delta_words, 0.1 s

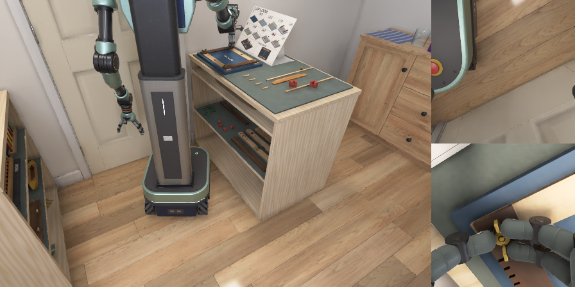R 109 633 1896, 0 100 -1, 9 -1 -100, 6, tips 0 -15 130, 12 6 129, -12 11 131. L -533 991 1361, -6 100 0, -100 -6 3, 126, tips 0 75 145, 12 -74 147, -12 -74 147. Base. Camera 1480, 0 62 78, 100 0 0

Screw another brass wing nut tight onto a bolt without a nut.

R left 1 up 13 near 1 ccw 9 open 8t500496500i500505500m500505500 L right 0 tipaway 0 B500500500
